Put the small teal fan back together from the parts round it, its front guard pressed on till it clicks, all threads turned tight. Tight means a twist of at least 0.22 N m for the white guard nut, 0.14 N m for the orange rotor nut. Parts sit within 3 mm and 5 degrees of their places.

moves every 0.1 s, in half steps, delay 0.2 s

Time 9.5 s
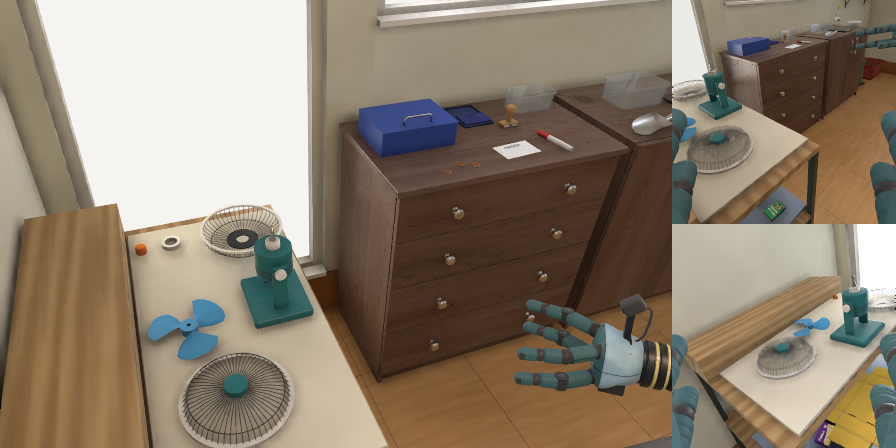C536 R569644380407512536538523590112t519434631i519566631m481566631r481434631e622681298 L465636298542515589590505457112t519566631i519434631m481434631r481566631e469677198

hold
B500499501
B500495503
B500491507
B500486510
B499481514
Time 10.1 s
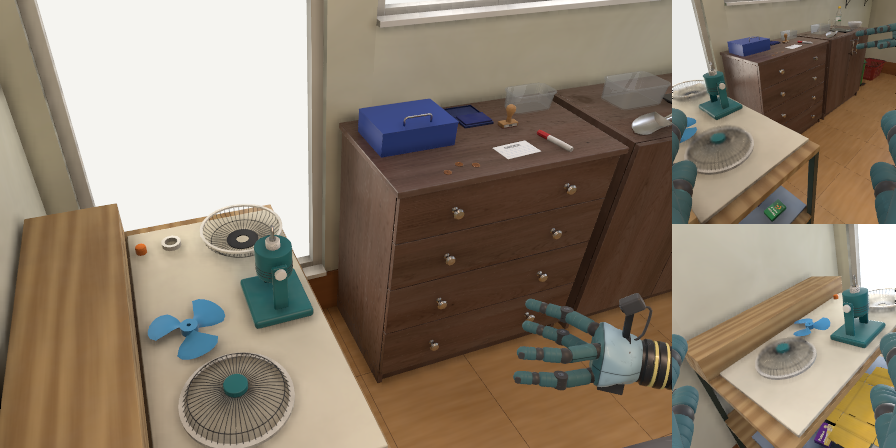C536 R569643380407512535537523590112t519434631i519566631m481566631r481434631e622681298 L465636298542515590590505457112t519566631i519434631m481434631r481566631e470677199

B499476517
R504500501 L504498501 B500471521
B500467523
B500463526
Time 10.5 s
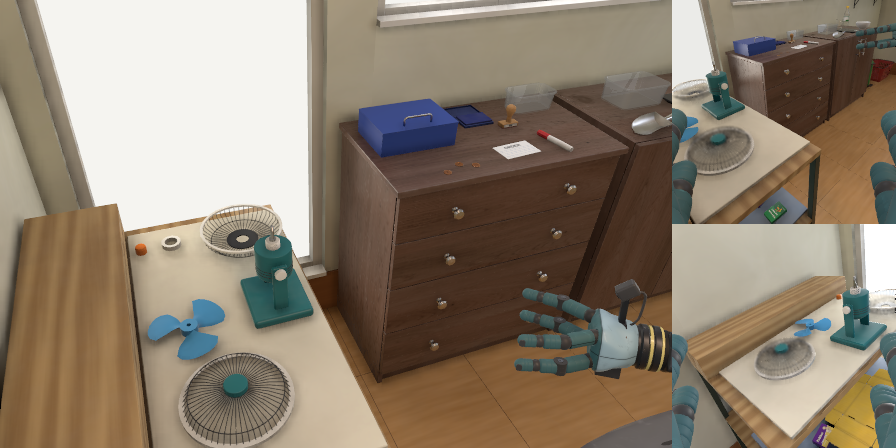C536 R570643385406512532534523591112t519434631i519566631m481566631r481434631e627681306 L469636300538515591592505460112t519566631i519434631m481434631r481566631e478677200

B499459529
B500455533
B500451535
B500448538
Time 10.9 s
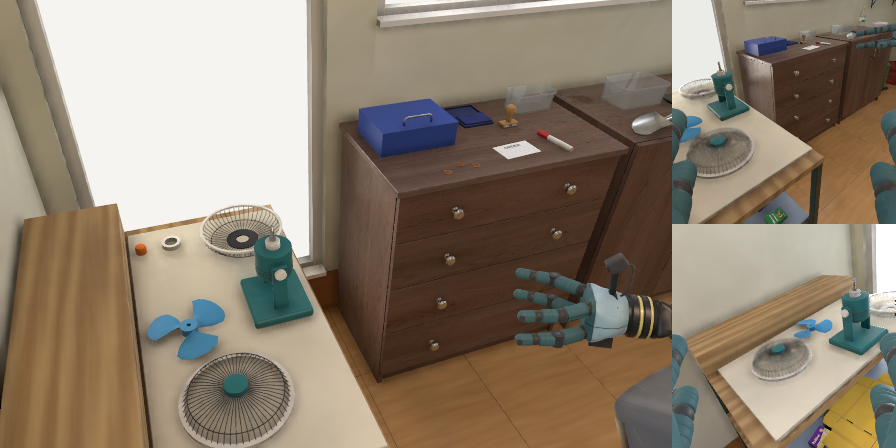C536 R572643398404512524526523594112t519434631i519566631m481566631r481434631e634681322 L479636304530515594595504469112t519566631i519434631m481434631r481566631e494677205

B500444540
B500441542
B501438544
B501436546
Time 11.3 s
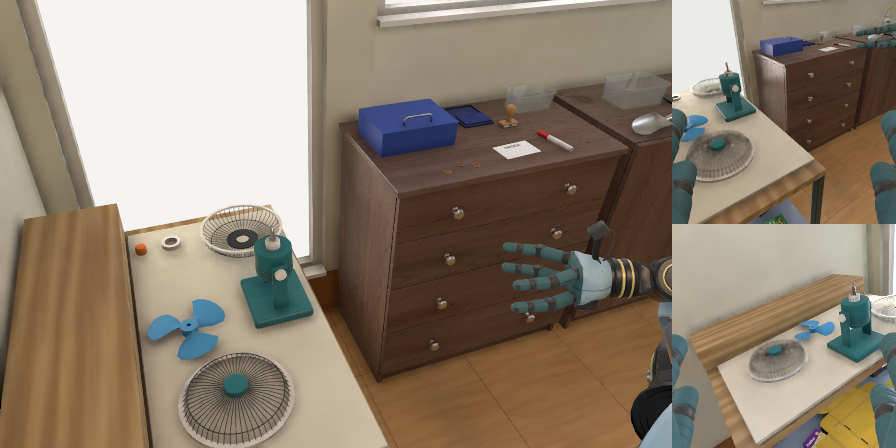C536 R572643415401512512515523596112t519434631i519566631m481566631r481434631e643681345 L491636311519515597598505480112t519566631i519434631m481434631r481566631e517677214

B501434548
B500432550
B501430551
B501428552
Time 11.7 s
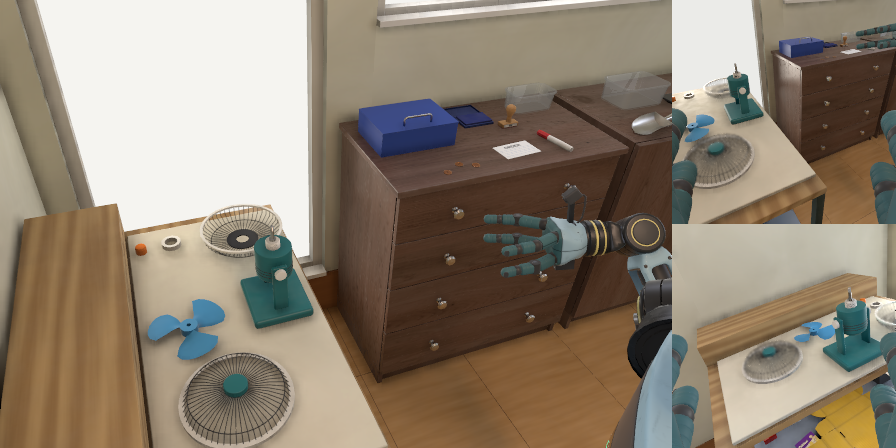C536 R571643432401512501503523597112t519434631i519566631m481566631r481434631e649681375 L502636319508515599600505492112t519566631i519434631m481434631r481566631e542677228

B501427552
B501426553
B501425553
B501425554
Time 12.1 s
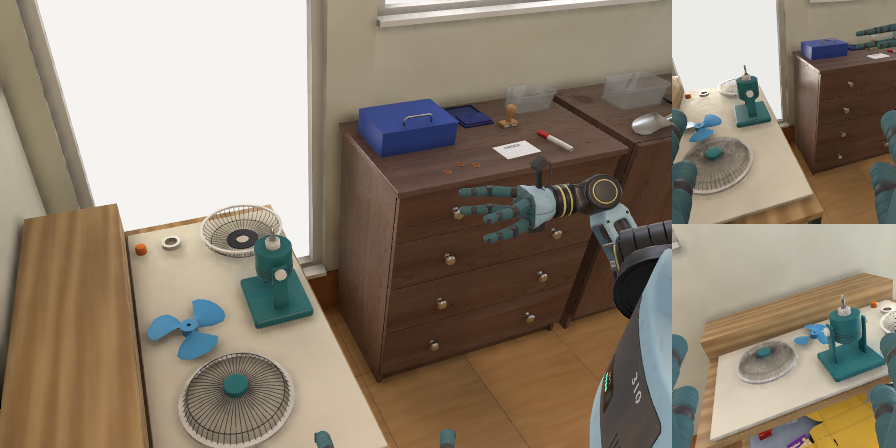C536 R565643457402512483486523596112t519434631i519566631m481566631r481434631e652681409 L517636333490515598599505509112t519566631i519434631m481434631r481566631e569677247

B501426554
B502426553
B501427552
B501428552
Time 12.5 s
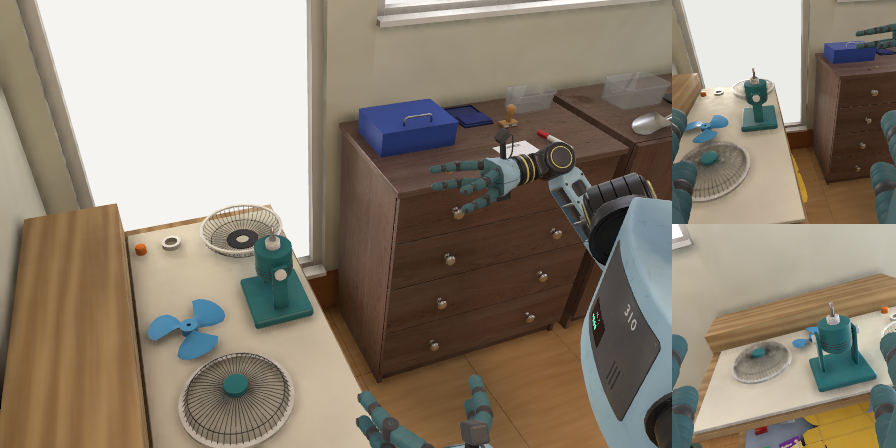C536 R557643476405512470473523594112t519434631i519566631m481566631r481434631e650681445 L527636347477515596597505523112t519566631i519434631m481434631r481566631e593677272

B501429551
B501431550
B501433548
B501435547
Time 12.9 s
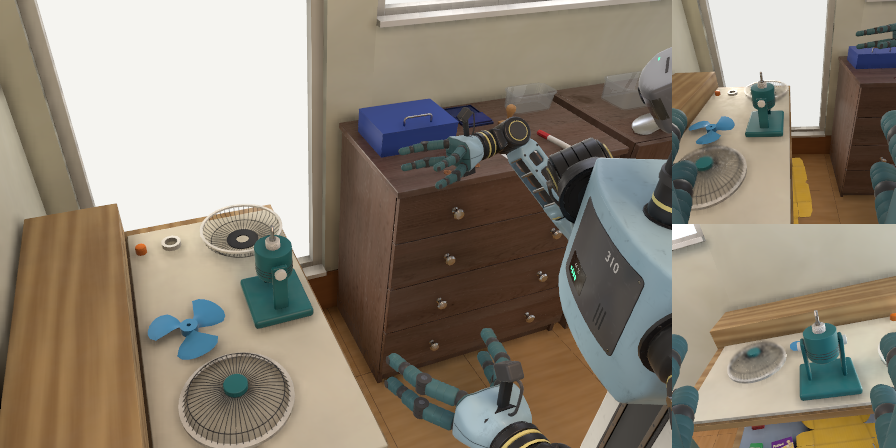C536 R544643497412512454457523588112t519434631i519566631m481566631r481434631e641681479 L536636365461515591592505539112t519566631i519434631m481434631r481566631e612677299

B500437545
B500440543
B500443541
B500447539
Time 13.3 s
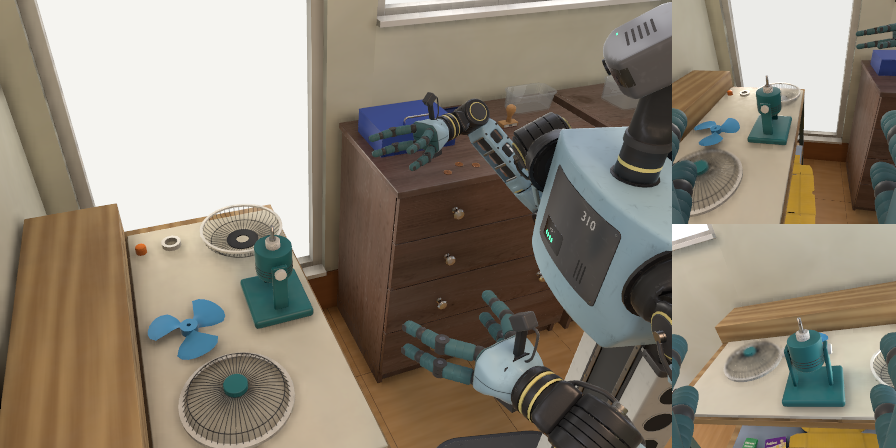C536 R531643513419512442446523581112t519434631i519566631m481566631r481434631e630681508 L541636381449515584586505551112t519566631i519434631m481434631r481566631e626677326

B500450536
B500454533
B500457530
B500461528
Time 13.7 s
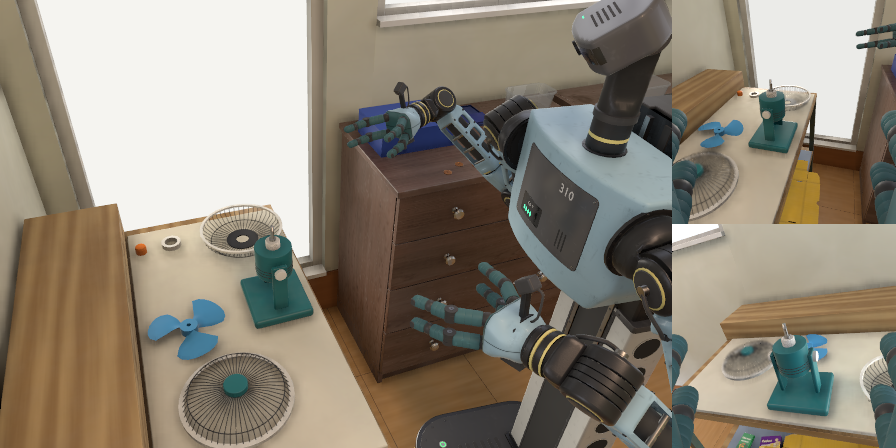C536 R520643522425512435438523575112t519434631i519566631m481566631r481434631e617681531 L544636392440515579580505560112t519566631i519434631m481434631r481566631e634677350

B500466525
B499471522
B499475518
B500479515
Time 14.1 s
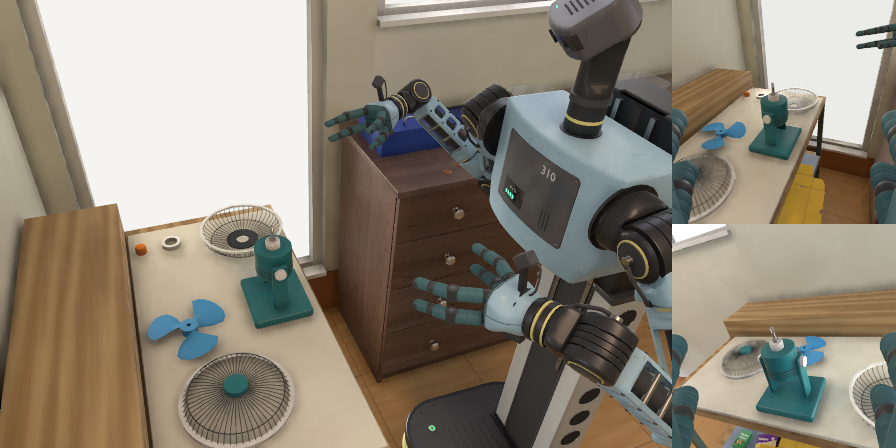C536 R509644531432512428431523569112t519434631i519566631m481566631r481434631e606681547 L545636403433515573574505567112t519566631i519434631m481434631r481566631e639677368

B500484511
R501500498 B500489508
B500493505
hold
